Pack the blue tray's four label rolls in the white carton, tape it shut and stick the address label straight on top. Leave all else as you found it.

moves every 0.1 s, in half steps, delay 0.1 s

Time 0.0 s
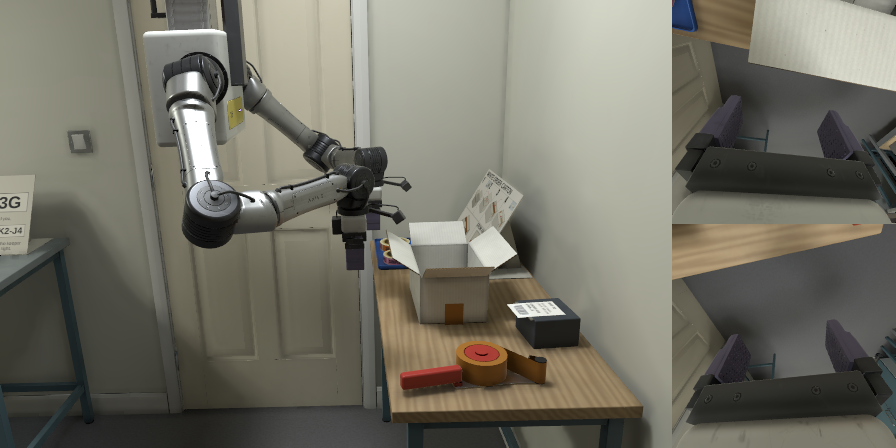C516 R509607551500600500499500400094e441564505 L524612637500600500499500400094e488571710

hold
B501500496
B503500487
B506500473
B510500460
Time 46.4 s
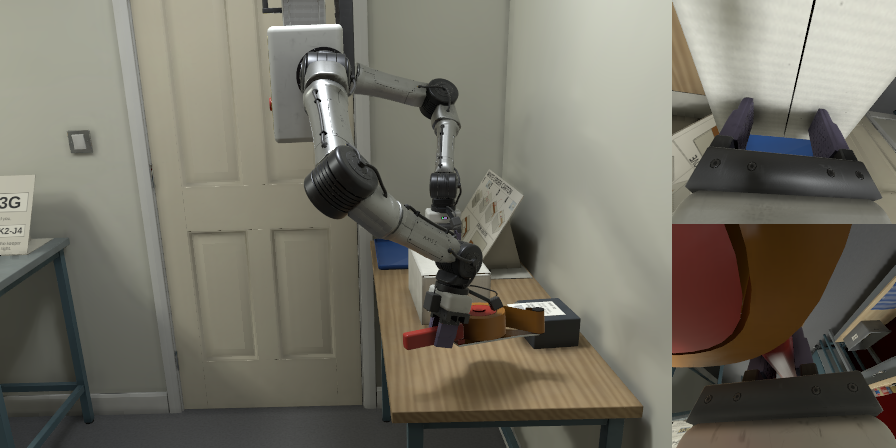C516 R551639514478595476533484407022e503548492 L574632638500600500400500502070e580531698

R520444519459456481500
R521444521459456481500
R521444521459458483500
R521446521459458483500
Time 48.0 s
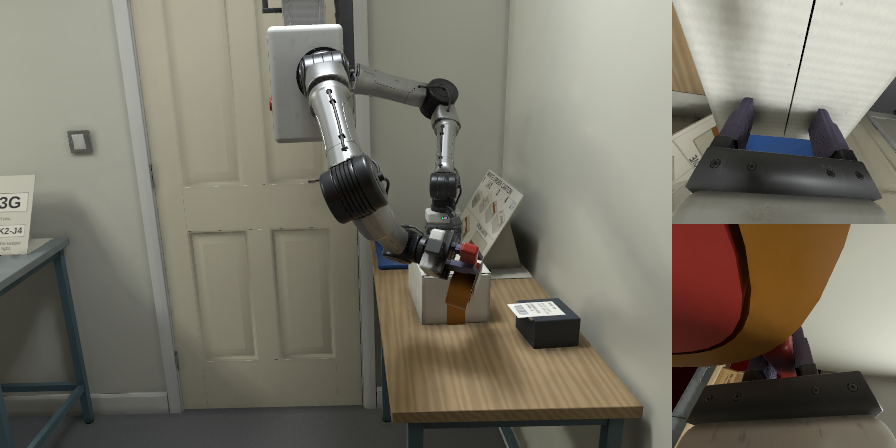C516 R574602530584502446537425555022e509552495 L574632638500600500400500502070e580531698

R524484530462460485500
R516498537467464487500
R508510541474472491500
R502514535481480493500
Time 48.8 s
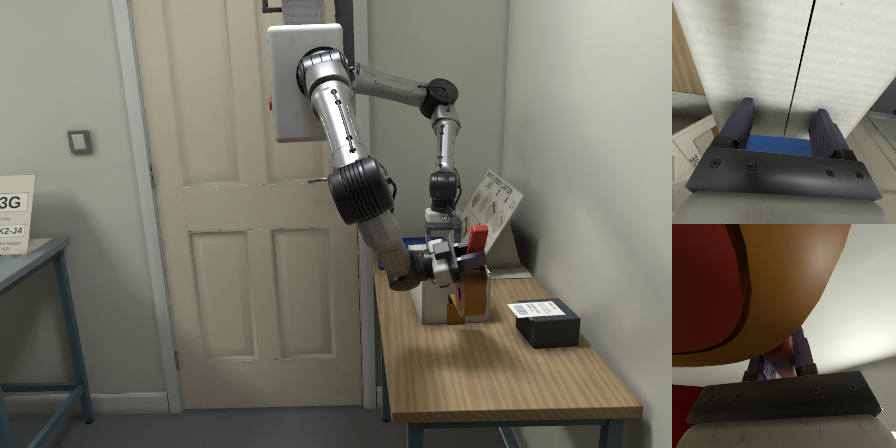C516 R580601542596474487498450587022e512554496 L574632638500600500400500502070e580531698

hold
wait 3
R498498499
hold
hold
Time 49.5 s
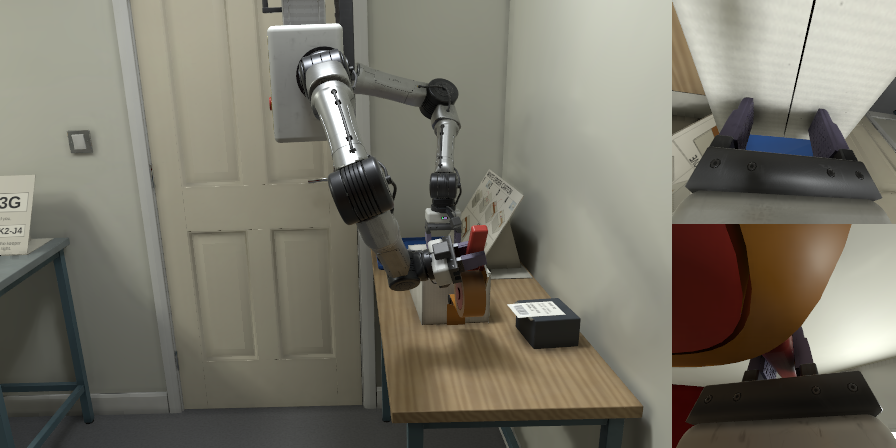C516 R579601542596474487499450587022e512554496 L574632638500600500400500502070e580531698

hold
R501498510
R500498521 Le496514507
R501498531
R500500534
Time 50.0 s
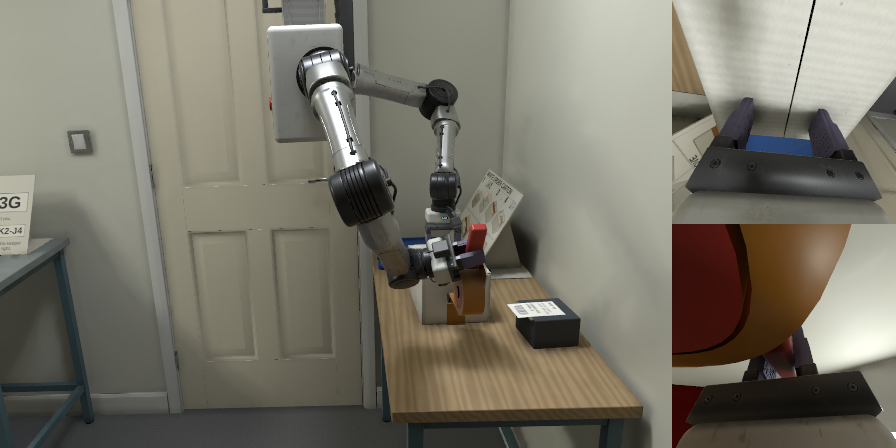C516 R579601545596474487499450587022e512555497 L574632638500600500400500502070e580532699

R501498529
R498498521
R498494513
R499488509
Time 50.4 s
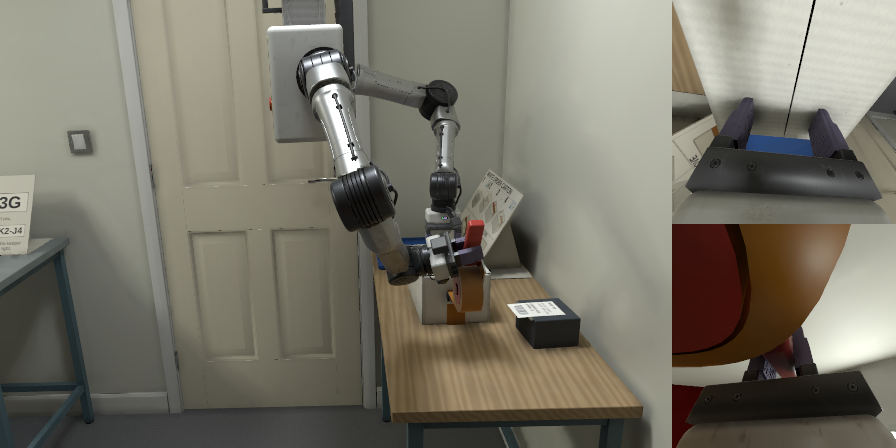C516 R580601550596474488499454589022e512558499 L574632638500600500400500502070e580532699

R499478504
R499468504
R498462507509498501500
R499460511506498500500
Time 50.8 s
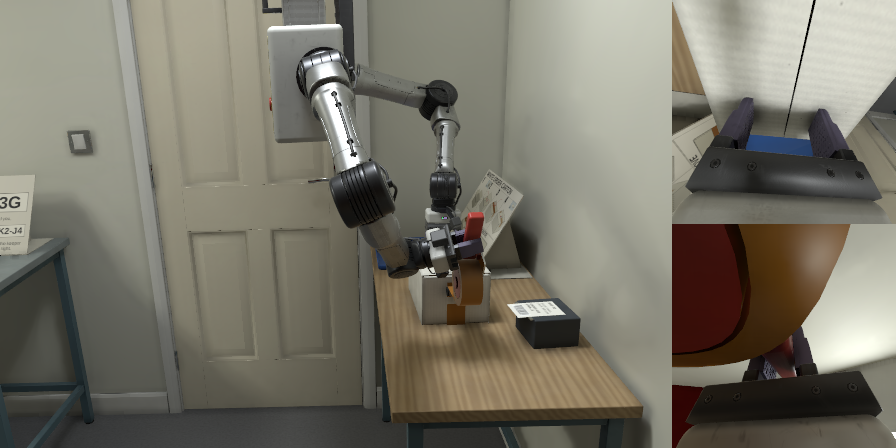C516 R579596550596474488499454589022e512556498 L574632638500600500400500502070e580532699

R500456513504500499500
R499454517502500499500
R499456517502500499500
R499460517502500499500
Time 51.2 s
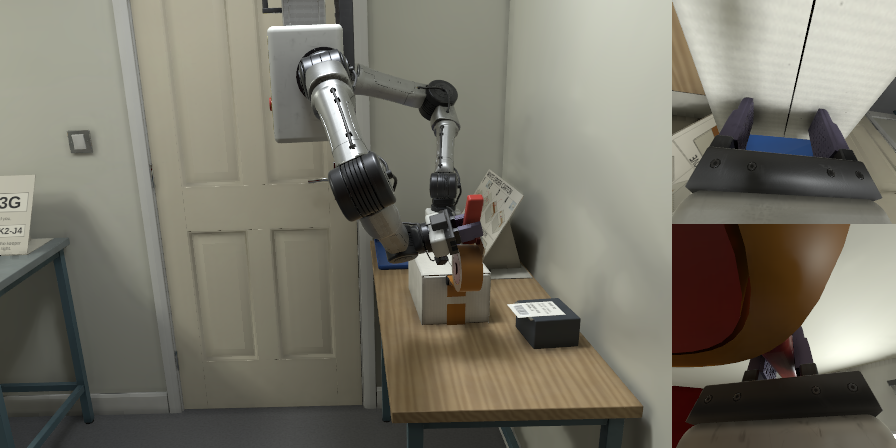C516 R579587552596474489499459591022e512552495 L574632638500600500400500502070e580532699

R500468527499500498500
R498478536489500499500e513510509
R500490540485500500500
R500496540485500500500
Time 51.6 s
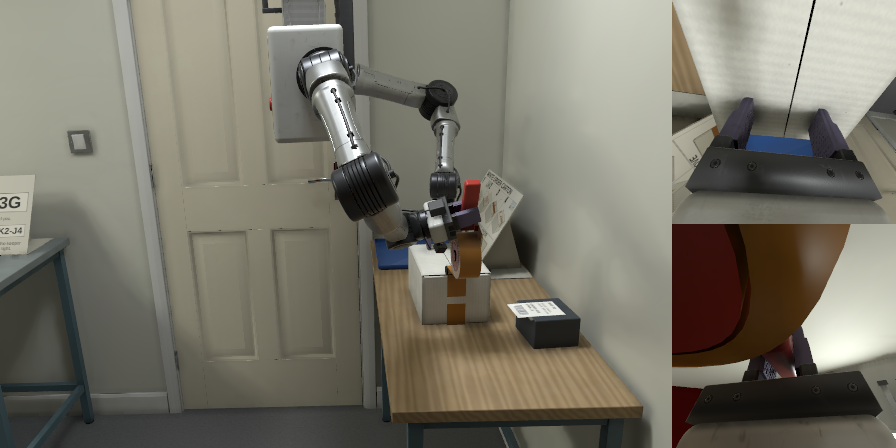C516 R579581558596473490499463593022e513552495 L574632638500600500400500502070e580532699

R497496551481500500500
R497492557477500501500
R497496539481498500500e523512514
R496502514e531492505
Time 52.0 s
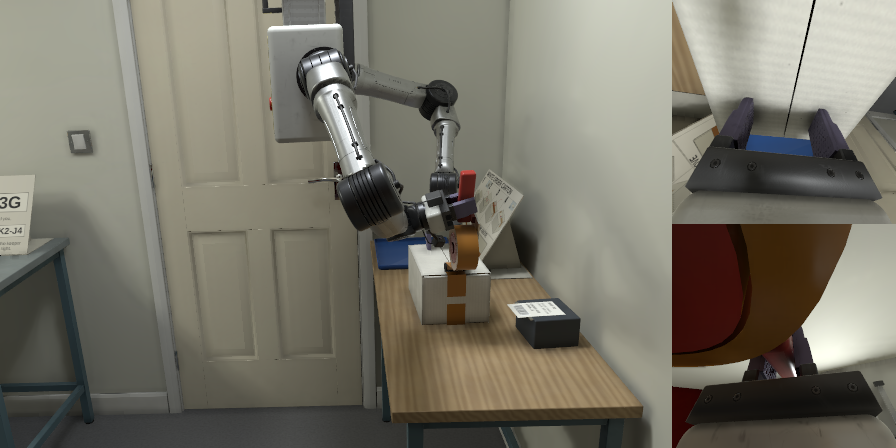C516 R580579569596472493499472596022e516558500 L574632638500600500400500502070e580532699

Re534484500
R498506499e532486501
R498506501e532488503 L500508500500502500460
R497500530484502501500e532506517 L500498500500502500460e497508511
